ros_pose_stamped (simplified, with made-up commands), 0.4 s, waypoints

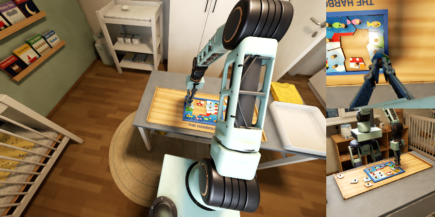R 539 68 77, 1 1 -100, -23 97 0, 11. Base. Camera -11 149 727, 54 11 -83, 20 -98 0
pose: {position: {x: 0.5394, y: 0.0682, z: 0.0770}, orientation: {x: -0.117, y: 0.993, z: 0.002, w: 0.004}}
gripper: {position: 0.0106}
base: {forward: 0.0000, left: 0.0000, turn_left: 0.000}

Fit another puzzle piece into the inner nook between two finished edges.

pose: {position: {x: 0.4959, y: 0.0277, z: 0.0769}, orientation: {x: 0.239, y: 0.971, z: -0.001, w: -0.002}}
gripper: {position: 0.0005}
